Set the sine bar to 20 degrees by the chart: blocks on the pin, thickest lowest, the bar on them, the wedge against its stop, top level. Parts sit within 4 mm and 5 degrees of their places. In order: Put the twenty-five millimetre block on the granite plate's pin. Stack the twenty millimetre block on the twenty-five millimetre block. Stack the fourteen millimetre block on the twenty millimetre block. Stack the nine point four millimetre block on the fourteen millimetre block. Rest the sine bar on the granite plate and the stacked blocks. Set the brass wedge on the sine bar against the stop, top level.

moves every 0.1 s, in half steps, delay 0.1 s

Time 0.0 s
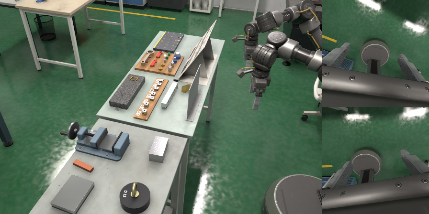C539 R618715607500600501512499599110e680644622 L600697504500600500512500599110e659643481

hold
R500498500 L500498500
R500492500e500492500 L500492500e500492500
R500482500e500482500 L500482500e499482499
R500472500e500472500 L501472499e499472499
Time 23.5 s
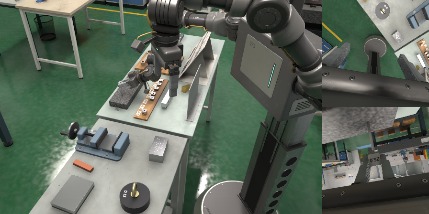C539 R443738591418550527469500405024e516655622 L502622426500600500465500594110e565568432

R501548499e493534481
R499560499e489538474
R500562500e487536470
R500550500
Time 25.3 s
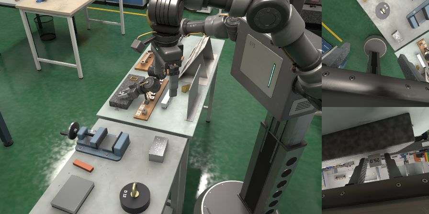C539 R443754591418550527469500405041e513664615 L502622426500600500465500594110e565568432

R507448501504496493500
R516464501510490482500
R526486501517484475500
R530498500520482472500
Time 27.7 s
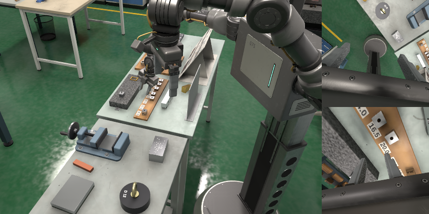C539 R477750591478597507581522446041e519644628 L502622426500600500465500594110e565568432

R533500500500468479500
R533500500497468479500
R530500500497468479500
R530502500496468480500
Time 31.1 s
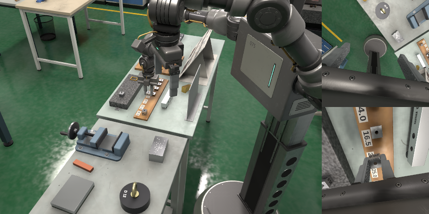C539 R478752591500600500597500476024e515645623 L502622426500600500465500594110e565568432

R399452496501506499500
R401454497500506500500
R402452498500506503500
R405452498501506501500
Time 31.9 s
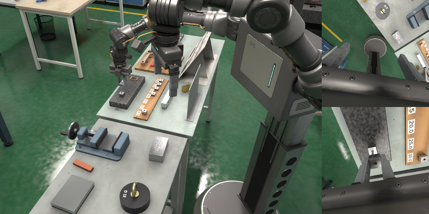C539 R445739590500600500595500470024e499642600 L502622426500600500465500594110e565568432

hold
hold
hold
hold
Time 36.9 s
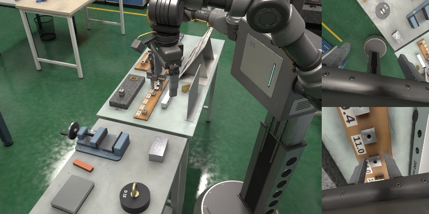C539 R494764617500600500596500471041e530647636 L502622426500600500465500594110e565568432

R500500500500500500460
hold
hold
hold
hold
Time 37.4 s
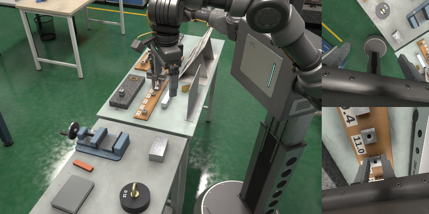C539 R494764617500600500596500471024e530647636 L502622426500600500465500594110e565568432

hold
R499486499
R497460497
R478444488
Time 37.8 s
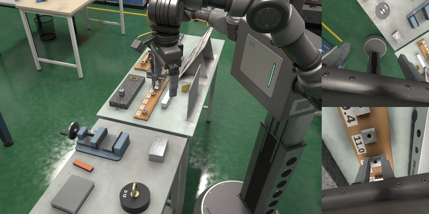C539 R493761617500600500596500471024e531646637 L502622426500600500465500594110e565568432

R447444472
R421452456
R411460450
R407462448500502500500
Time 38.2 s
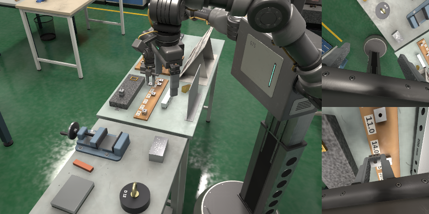C539 R480751610500600500596500471024e524644632 L502622426500600500465500594110e565568432

R408462450
R410462451
R412462451
R410462451
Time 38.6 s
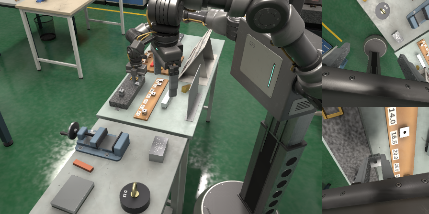C539 R462743600500600500596500470024e511643619 L502622426500600500465500594110e565568432

R408462450501502501500
R421472456
R443492468
R471506485
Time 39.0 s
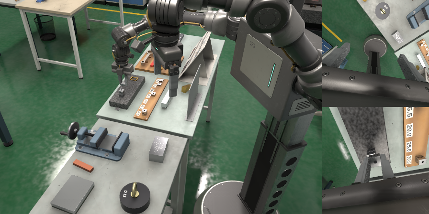C539 R446738591500600500595500470024e501643602 L502623426500600500465500594110e565568432

R488506495
hold
hold
hold
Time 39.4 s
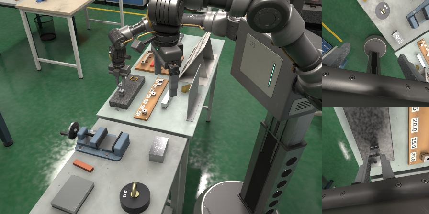C539 R444739590500600500595500470024e499644600 L502622426500600500465500594110e565568432

R501514501500500500504
R501526501
R501534501
R500530500
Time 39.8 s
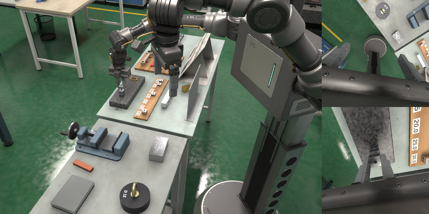C539 R444743590500600500595500470024e499646599 L502622426500600500465500594110e565568432

R501520501
hold
hold
R501502499500500500517
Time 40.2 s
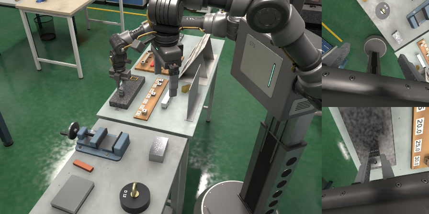C539 R444746590500600500595500470024e499648598 L502622426500600500465500594110e565568432

hold
hold
hold
hold
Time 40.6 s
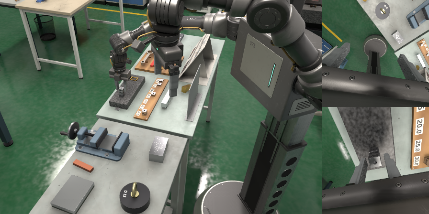C539 R445746590500600500595500470041e499648598 L502622426500600500465500594110e565568432

R500498500
R501494501
R503468503
R509448508
R537464531
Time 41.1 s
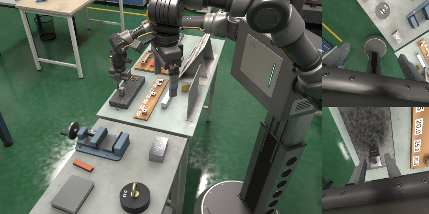C539 R445742591500600500595500470041e500645601 L502622426500600500465500594110e565568432

R570496560
R586520577
R588526579
R589530577
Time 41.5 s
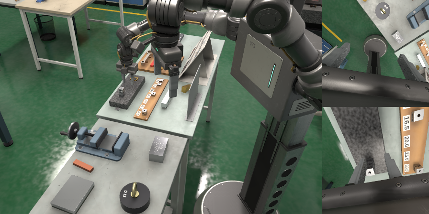C539 R458742603499600500595501470041e512643620 L502622426500600500465500594110e565568432

R586528575499498499500
R586526575
R588526576
R589528577
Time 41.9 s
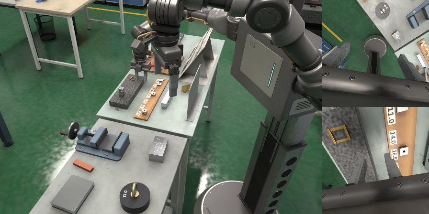C539 R475748618500600500596500471041e527644634 L502622426500600500465500594110e565568432

R589528577
R588528579
R582528573
R564530555
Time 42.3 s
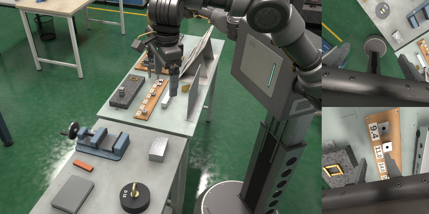C539 R494754634500600500596500470041e541643643 L502622426500600500465500594110e565568432

R542532535
R518522516501500501500
hold
hold
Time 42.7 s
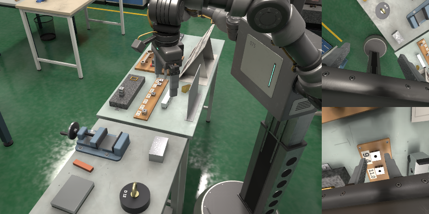C539 R501759641500600500596500471041e543644645 L502622426500600500465500594110e565568432

hold
hold
R501510499
R500522497500502500500
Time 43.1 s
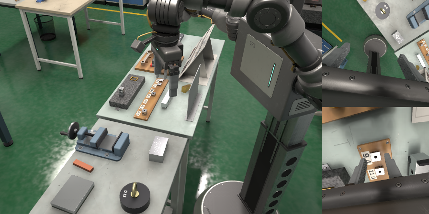C539 R501759641499600500596500471041e543644644 L502622426500600500465500594110e565568432

R500526497
R499522499
R501512499
R501504499
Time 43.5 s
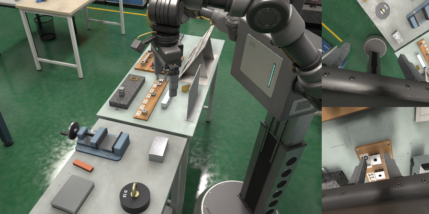C539 R501764641500600500595500470041e541646643 L502622426500600500465500594110e565568432

hold
hold
hold
R500500500500500500460
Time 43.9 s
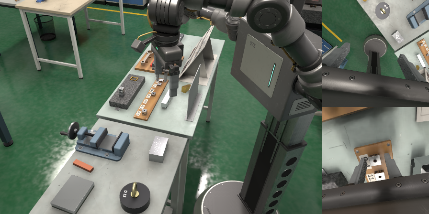C539 R501764640500600500595500470041e541646643 L502622426500600500465500594110e565568432

hold
hold
hold
hold
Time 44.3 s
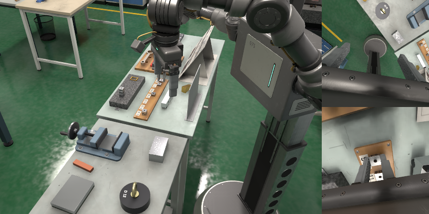C539 R501764640500600500595500470023e541646643 L502622426500600500465500594110e565568432

hold
R499484499
R494456495
R476442479
R448448450
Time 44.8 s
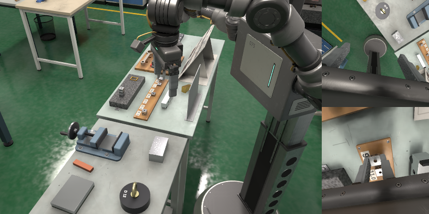C539 R499757639499600500595501470023e543643644 L502622426500600500465500594110e565568432

R424462432
R414468423e428502460
R411470423e424498453
R411468423
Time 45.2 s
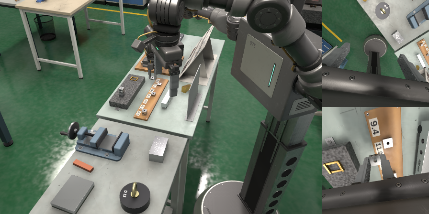C539 R483750624500600500595500470023e531644637 L502622426500600500465500594110e565568432

R415468424
R415468424500500500500
R415470424
R415470424
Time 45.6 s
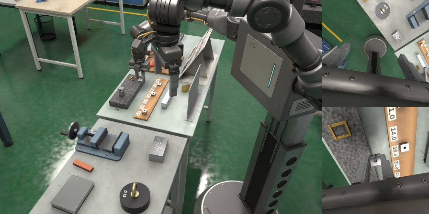C539 R466744609500600500595500470023e516643624 L502622426500600500465500594110e566568433

R412468421
R412468424
R427480435
R446496452
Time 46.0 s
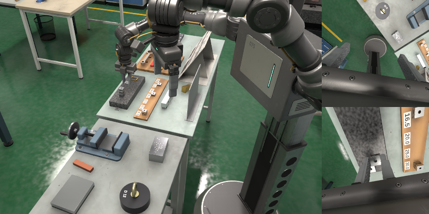C539 R448738594500600500595500470023e503643606 L502622426500600500465500594110e565568433

R470508473
R487506488
hold
R501500501
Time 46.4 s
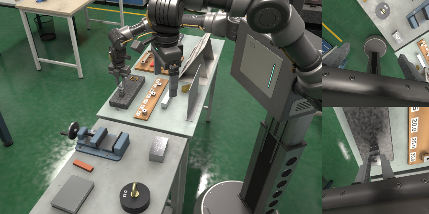C539 R444739590500600500595500470023e500645600 L502622426500600500465500594110e565568433

hold
R501500501500500500504
R501506501
R500514503
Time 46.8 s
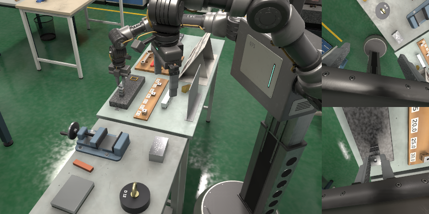C539 R444740590500600500595500470024e500645600 L502622426500600500465500594110e565568433

R500516503
R501512501
R500506500
hold
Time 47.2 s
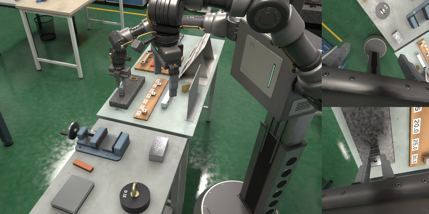C539 R444742590500600500595500470024e499646600 L502622426500600500465500594110e565568433

hold
R501502499499500499500
hold
hold
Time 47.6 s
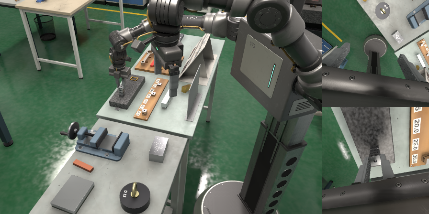C539 R444742591500600500595500470024e499647599 L502622426500600500465500594110e565568433

hold
R501502501500500500523
hold
hold
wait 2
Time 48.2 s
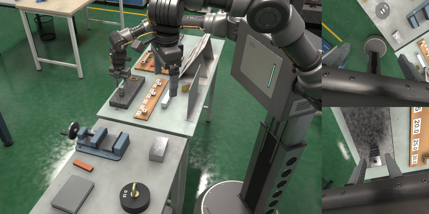C539 R444743591500600500595500469047e499647599 L502622426500600500465500594110e565568433

R500498497
R504484498
R510458498
R537456498
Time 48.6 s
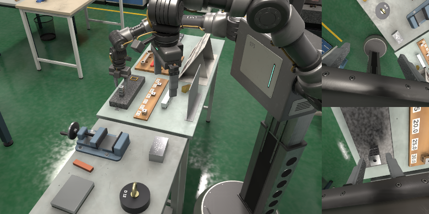C539 R445739591500600500595500470047e500644601 L502622426500600500465500594110e565568433

R576480496
R606510496500502500500
R616524494e554500578
R616530491499502499500
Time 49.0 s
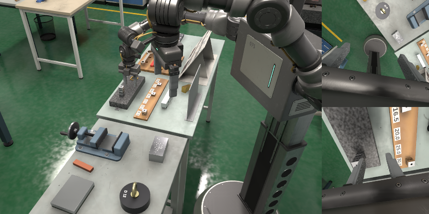C539 R463739590499600500595501469047e510642618 L502622426500600500465500594110e565568432

R616530491
R616530491500502497500
R614530492
R617530492500502500500
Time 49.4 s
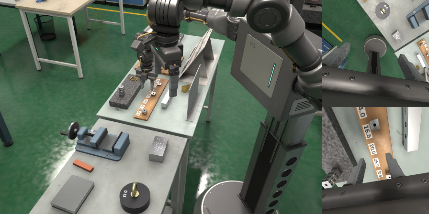C539 R487745588500600500595500468047e520644628 L502622426500600500465500594110e565568432

R619530494500502500500
R599532495
R571536496
R540530498
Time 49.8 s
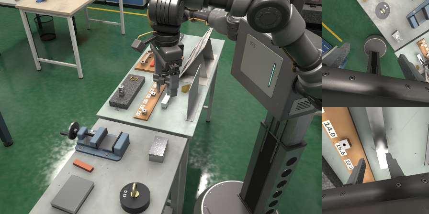C539 R507752587500600500594501467047e526647633 L502622426500600500465500594110e565568432

R515516498
hold
hold
hold
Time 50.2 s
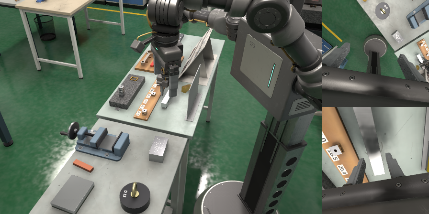C539 R509754587500600500594500467047e527648633 L502622426500600500465500594110e565568432

R507512519
R512526538
R518536551
R517536553
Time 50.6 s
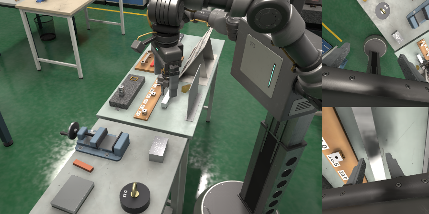C539 R511758593500600500594500467047e530649636 L502622426500600500465500594110e565568432

R518534549
R515528540
R508516524
hold
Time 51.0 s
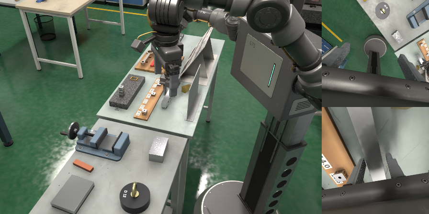C539 R514764601500600500594500467047e534649639 L502622426500600500465500594110e565568432

R501500501
hold
hold
R500500500500500500460
R500500500500500500460
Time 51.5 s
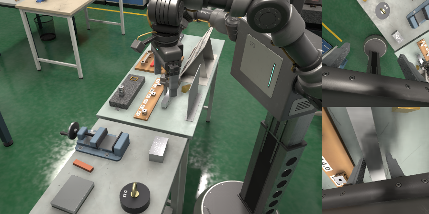C539 R514764602500600500594500467047e534649639 L502622426500600500465500594110e565568432

R500500500500500500460
R501498499500500500461
hold
hold
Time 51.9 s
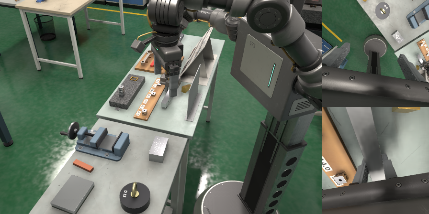C539 R514764602500600500594500467030e534649639 L502622426500600500465500594110e565568432

R499484499
R494456500
R468436503496500502500
R430426510488500505500
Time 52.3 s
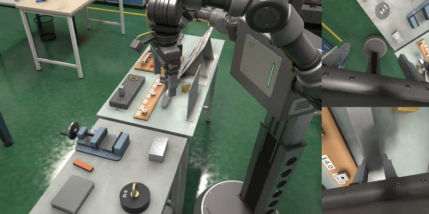C539 R511759602500600499594499467030e537647641 L501622427500600500465500594110e565568432

R400436515483500507500
R389446519483500507500
R388456520485500508500
R385456520485500508500e469492483
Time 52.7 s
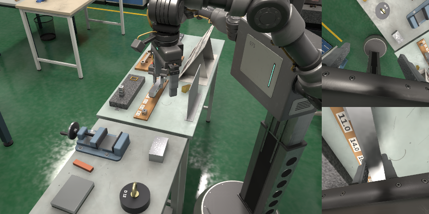C539 R490750606497599487595499468030e536644640 L502622426500600500465500594110e565568432

R386454519485498508500e462492477
R389452519485498508500e454494470
R393452520485500508500e448496465
R393452520485500508500
